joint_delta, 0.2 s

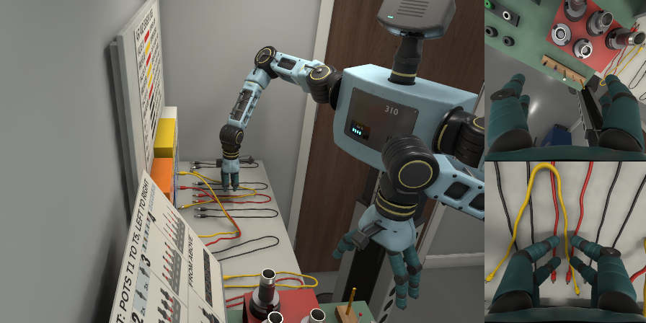R joints 56 98 -105 113 72 -43 -43, 257 -464 863, 0 0 -100, 42 91 0, 13, tips 19 -15 131, 19 15 131, -19 14 131, -19 -15 131. L joints 81 56 -63 102 -91 110 -46, 471 270 1175, 0 0 -100, 0 -100 0, 112, tips 19 66 131, 19 -66 131, -19 -66 131, -19 66 131. Torso joints 821. Base. Camera 952 484 1646, -54 -68 -49, -80 60 5

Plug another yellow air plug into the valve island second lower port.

R493482491486490515512501t500500500i500500500m500500500r500500500 L500499500499500500500500 B500500500
